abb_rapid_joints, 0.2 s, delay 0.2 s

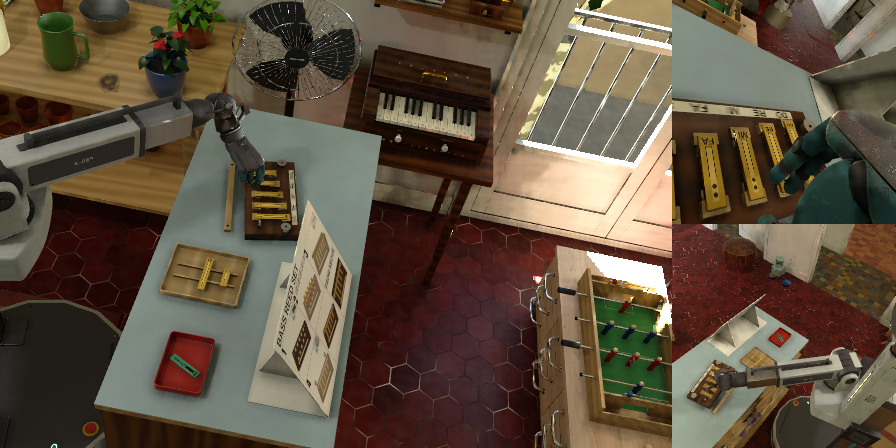R joints -32 85 119 -38 -78 83, 649 237 89, 0 0 -100, 70 -71 0, 26, tips 15 27 122, 24 68 123, 6 69 123, -9 31 78, -18 32 70. Torso joints 692. Base. Camera 529 -1177 1584, 17 63 -75, 98 -10 14
MoveAbsJ [-32.1,84.6,118.6,-37.5,-78.3,83.1], vmax, fine, tool0;
g_MoveTo 26.4;
Set_thumb [15.2,26.7,121.8];
Set_index [23.6,67.6,122.6];
Set_middle [6.3,68.5,122.6];
Set_ring [-8.8,31.4,78.5];
Set_little [-18.2,32.1,70.3];
Set_torso [692.5];
Set_base [0.0,0.0,0.0];

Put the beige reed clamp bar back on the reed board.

MoveAbsJ [-30.4,82.3,28.8,-27.1,-54.5,47.8], vmax, fine, tool0;
g_MoveTo 26.3;
Set_thumb [15.1,26.9,121.8];
Set_middle [6.3,69.0,122.7];
Set_ring [-8.9,31.4,77.1];
Set_little [-17.4,32.2,70.2];
Set_base [0.1,0.1,0.0];
